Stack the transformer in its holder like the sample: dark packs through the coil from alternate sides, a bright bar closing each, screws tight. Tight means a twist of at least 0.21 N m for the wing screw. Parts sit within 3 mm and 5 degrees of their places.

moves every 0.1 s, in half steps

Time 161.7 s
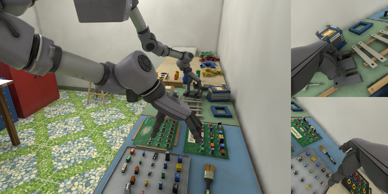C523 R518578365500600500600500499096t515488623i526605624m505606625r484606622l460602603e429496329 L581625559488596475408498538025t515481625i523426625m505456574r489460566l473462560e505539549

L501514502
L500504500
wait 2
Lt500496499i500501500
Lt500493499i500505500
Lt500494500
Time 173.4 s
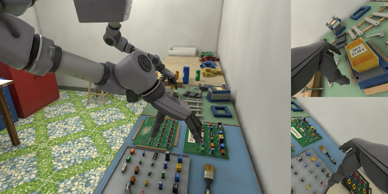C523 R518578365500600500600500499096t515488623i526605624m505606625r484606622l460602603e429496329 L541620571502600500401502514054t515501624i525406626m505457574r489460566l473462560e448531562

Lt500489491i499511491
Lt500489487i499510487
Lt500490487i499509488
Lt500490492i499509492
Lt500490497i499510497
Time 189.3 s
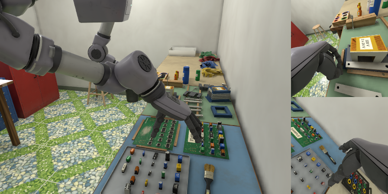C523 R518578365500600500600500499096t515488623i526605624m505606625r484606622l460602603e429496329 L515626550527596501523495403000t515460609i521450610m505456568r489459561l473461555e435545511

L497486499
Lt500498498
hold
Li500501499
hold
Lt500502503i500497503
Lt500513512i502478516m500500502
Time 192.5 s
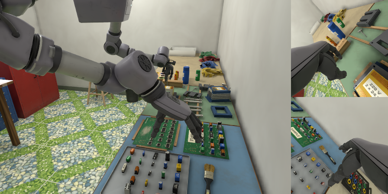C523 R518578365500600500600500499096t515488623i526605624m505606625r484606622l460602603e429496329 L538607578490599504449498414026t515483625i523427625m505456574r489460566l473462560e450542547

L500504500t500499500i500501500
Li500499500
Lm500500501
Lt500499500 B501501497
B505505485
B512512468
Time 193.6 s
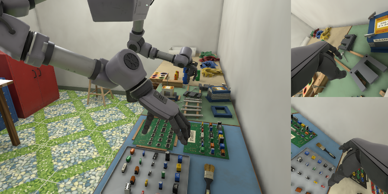C523 R511578367500600500597500476096t515488623i526605624m505606625r484606622l460602603e416496350 L581607569491599507430499429025t515481625i523426625m505456575r489460566l473462560e484542558

B511510472
hold
hold
hold
hold
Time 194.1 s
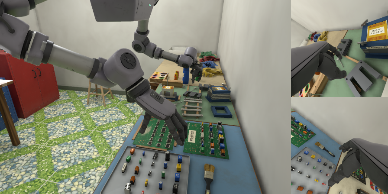C523 R509578367500600500596500473096t515488623i526605624m505606625r484606622l460602603e414496355 L585607566491599507428499431025t515481625i523426625m505456575r489460566l473462560e492542560

hold
hold
L508498505503506501500
L518496515505512502500
L530500523507520506500
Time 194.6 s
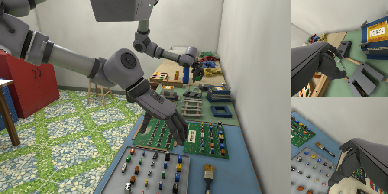C523 R509578367500600500596500473096t515488623i526605624m505606625r484606622l460602603e414496355 L587606568491599509425499434025t515481625i523426625m505456575r489460566l473462560e494542561

L536508527510526509500
L544512533514534510500
L550516539519542510500
L554520544521548510500
L557522545522548507500
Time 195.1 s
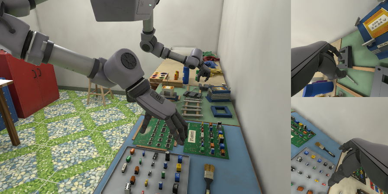C523 R509578367500600500596500473096t515488623i526605624m505606625r484606622l460602603e414496355 L602611579489595530405499468025t515481625i523426625m505456575r489460566l473462560e504542562

L554524542521544505500
L545526537518540504500
L537526531515534501500
L530524525513526500500
L521522518508516499500
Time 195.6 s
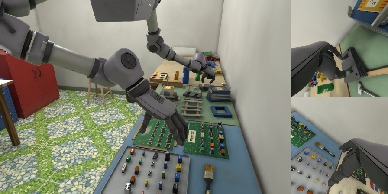C523 R509578367500600500596500473096t515488623i526605624m505606625r484606622l460602603e414496355 L613617589498589546400499499025t515481625i523426625m505456575r489460566l473462560e515543560

L512520510504510501500
L506514504
hold
L500500500
hold
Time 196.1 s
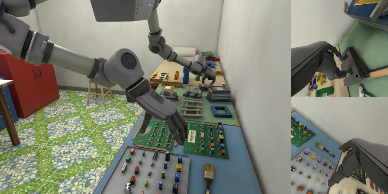C523 R509578367500600500596500473096t515488623i526605624m505606625r484606622l460602603e414496355 L615619590500588547400498502025t515481625i523426625m505456575r489460566l473462560e517543558

hold
hold
L500514500
L502528499501500497500
L501530497
L499524498
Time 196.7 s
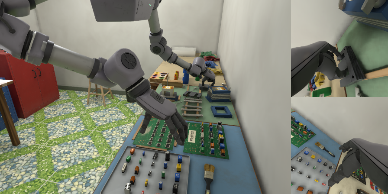C523 R509578367500600500596500473096t515488623i526605624m505606625r484606622l460602603e414496355 L615624590501588548400499502025t515481625i523426625m505456575r489460566l473462560e520544555

L499512503
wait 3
Lt500502500
hold
L498502501
hold
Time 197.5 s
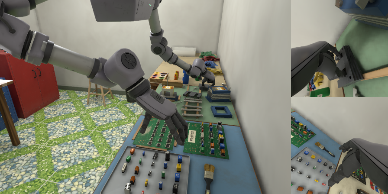C523 R510578367500600500596500473096t515488623i526605624m505606625r484606622l460602603e414496355 L615626590501588548400500502024t515480624i523426625m505456575r489460566l473462560e520545554

hold
hold
Lt500497500i500502500
Lt500495500i500504500
hold
Lt500499500i500499500
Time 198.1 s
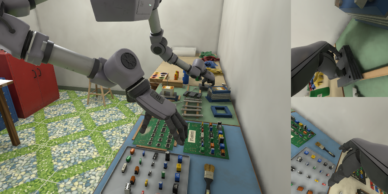C523 R509578367500600500596500473096t515488623i526605624m505606625r484606622l460602603e414496355 L614626590501588548400500502020t515477624i523428625m505456574r489460566l473462559e520545554

Lt501497499i500504499m500500499r500500499
Lt501492498i500508498m500500497r500500497l500500497
Li499509498
Lm500500497r500500497
L500498500m500500497r500500497l500500498
L500494500m500500497l500500498
L500494500m500500497r500500497l500500498
hold
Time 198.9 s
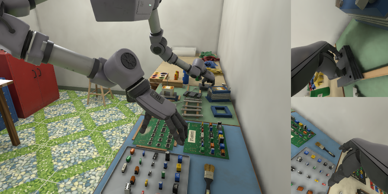C523 R509578367500600500596500473096t515488623i526605624m505606625r484606622l460602603e414496355 L614625590501588548400500502019t515476624i523428625m505456569r489460561l473462555e520545554

Lm500500497r500499497l500499498
hold
Lm500500497r500499498l500499498
L500490500t501487497i499513497r500499499
L500476500t501480495i498521494m500499498r500499499l500499499
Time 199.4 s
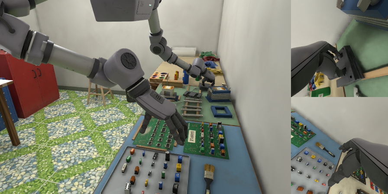C523 R509578367500600500596500473096t515488623i526605624m505606625r484606622l460602603e414496355 L614624590501588548400500502019t515476624i523429625m505456565r488458557l473461552e519545555

L492460495t501479494i498521494r500499499l500499499
L477448485t502478494i498521494m500499499r500499499
L456444472497502499500t504478494i498521494m500500499
L436446458t505478494
L424452449499504498500l500500499
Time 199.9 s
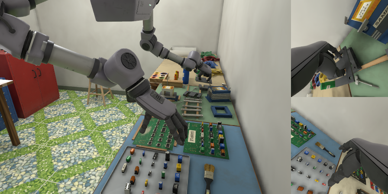C523 R509578367500600500596500473096t515488623i526605624m505606625r484606622l460602603e414496355 L603610583502588547400501504018t513476624i523430625m505455563r488457556l472460551e504540565

L421456446499504498500
L416462445497504499500
L416468445497504497500
L414472444497504497500
L413474442497504499500
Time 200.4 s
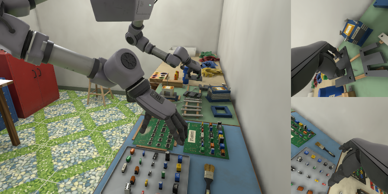C523 R509578367500600500596500473096t515488623i526605624m505606625r484606622l460602603e414496355 L580601568507589545400503508018t513476624i523430625m505455563r488457556l472460551e481532570

L413478442497504499500
L413482442497504497500
L413486442497504497500
L410490441497506499500t505478494
L412498441497506499500
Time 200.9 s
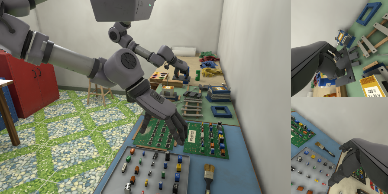C523 R509578367500600500596500473096t515488623i526605624m505606625r484606622l460602603e414496355 L555596552511590543401506512018t514476624i523430625m505455563r488457556l472460551e457526559

L413506442497504497500
L415518444499504496500
L417534447497504497500
L427556452497504499500
L444576463
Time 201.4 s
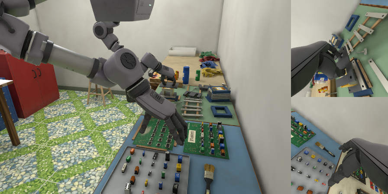C523 R509578367500600500596500473096t515488623i526605624m505606625r484606622l460602603e414496355 L534605538514589542402509515018t515476624i523430625m505455563r488457556l472460551e439519540

L460588472496502501500
L477584485496502499500
L493566498
L501544508
L502522510
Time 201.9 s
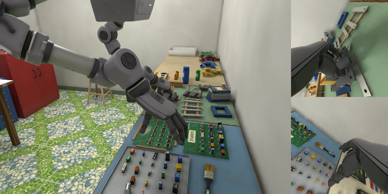C523 R509578367500600500596500473096t515488623i526605624m505606625r484606622l460602603e414496355 L530623536515590541402509516018t515476624i523430625m505455563r488457556l472460551e445525541

L500506506
hold
hold
hold
hold
L501498504494500502500
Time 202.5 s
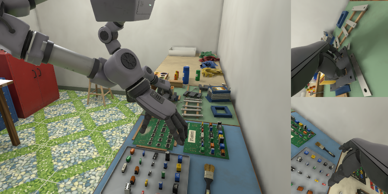C523 R509578367500600500596500473096t515488623i526605624m505606625r484606622l460602603e414496355 L530623537515590540402509516018t515476624i523430625m505455563r488457556l472460551e445525541

L503496508488498502500
L503496514488498502500
L504496518492500501500
L509498524496500499500
L511498530498498501500
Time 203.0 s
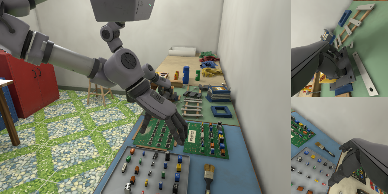C523 R509578367500600500596500473096t515488623i526605624m505606625r484606622l460602603e414496355 L532623542513594533401509514018t515476624i523430625m505455563r488457556l472460551e447524548

L511498530
L509498524
L504500518
hold
hold
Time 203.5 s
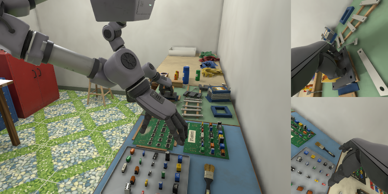C523 R509578367500600500596500473096t515488623i526605624m505606625r484606622l460602603e414496355 L533623545513594533401508514018t514476624i523429625m505455563r488457556l472460551e449523553

L499500503500498500500
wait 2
L499502504t504483496i499517495
Lt501494499i499506499
Lt500501500i500499500
hold
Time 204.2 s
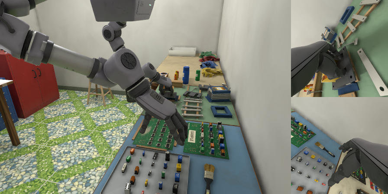C523 R509578367500600500596500473096t515488623i526605624m505606625r484606622l460602603e414496355 L533623545512594533401508513019t514476624i523428626m505455563r488457556l472460551e449523553

Lt500501500
Lt500501500i500499500
Lt500504500i500497500
Lt500505500
Lt501506500i500499500
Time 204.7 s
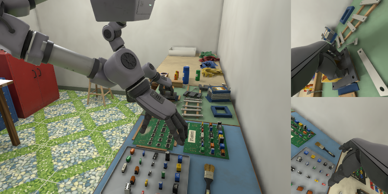C523 R509578367500600500596500473096t515488623i526605624m505606625r484606622l460602603e414496355 L533623545512594533401508513023t514479624i523426626m505455563r488457556l472460551e449523553

hold
L498500501
L497492492
L495484481
L488488455499502503500t500500501m500500501r500500501l500500501
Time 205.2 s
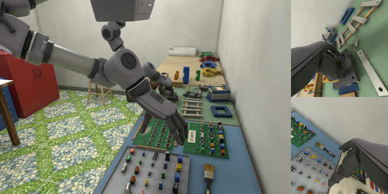C523 R509578367500600500596500473096t515488623i526605624m505606625r484606622l460602603e414496355 L533621544512594533401508513027t515483624i523426626m505455563r488457556l472460551e447523550

L483498436m500501505r500502505l500501504
L486516445t500499500i500499500m500502507r500503506l501502506
L493526469501502502500m500501507r500502507l501502506
L499522492m500500506r500501505l500501504
L502512506m500499504l500500503
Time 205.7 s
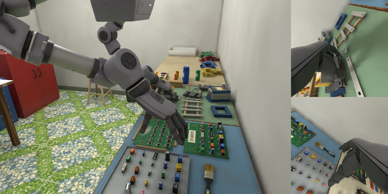C523 R509578367500600500596500473096t515488623i526605624m505606625r484606622l460602603e414496355 L530624533511594533401506515026t515482624i523425626m505457571r489460564l473462557e445526539

L504504516r500500502l500500502
L506500521m500500502
L507500530m500500501
L508500533500502500500
L507500530
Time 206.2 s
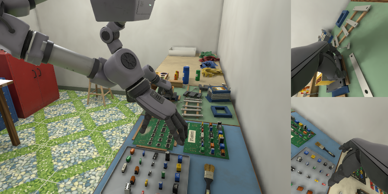C523 R509578367500600500596500473096t515488623i526605624m505606625r484606622l460602603e414496355 L532625539511594532401506515026t515482624i523425626m505456574r489460566l473462559e447525546

L505500519
L503500508
hold
hold
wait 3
L502500499
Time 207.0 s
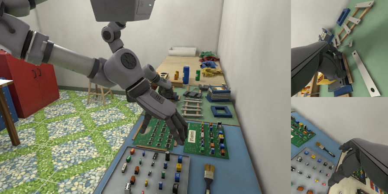C523 R509578367500600500596500473096t515488623i526605624m505606625r484606622l460602603e414496355 L532625541511594533401506516026t515482624i523425626m505456574r489460566l473462559e448525549

hold
hold
hold
L501500502500498500500
L501500504
hold
